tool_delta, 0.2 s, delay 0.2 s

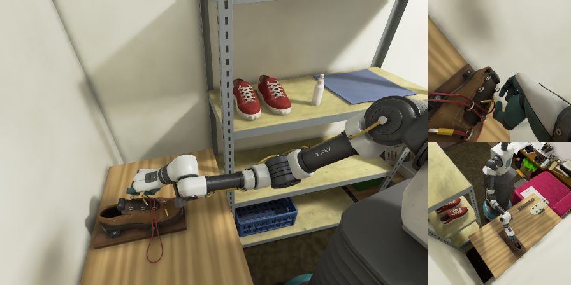R -297 612 497, -45 85 27, -88 -39 -26, 4, tips 17 34 106, 18 61 108, 6 44 74, -10 40 66, -21 39 60. Base. Camera 734, -4 62 78, 100 6 0

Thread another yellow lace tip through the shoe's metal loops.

R501500497507493500499t500500500i500499500m500500500r500500500l500500500 B500500500
